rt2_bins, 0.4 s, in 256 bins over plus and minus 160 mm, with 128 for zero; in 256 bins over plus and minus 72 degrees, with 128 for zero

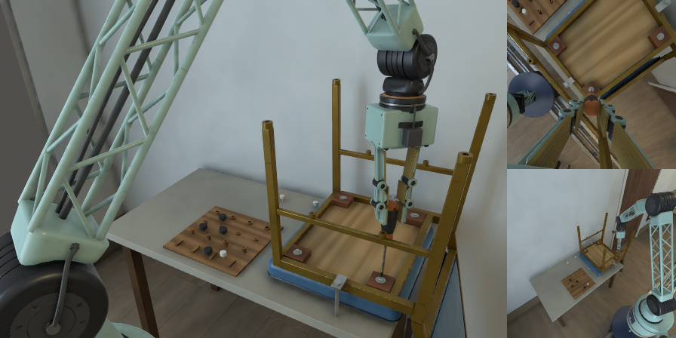R 247 -656 291, -9 5 -99, -6 -100 -5, 32. Base. Camera -447 -189 803, 87 -20 -44, -25 -97 -6

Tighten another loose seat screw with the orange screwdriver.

0 129 125 128 130 123 190 255 128 128 128
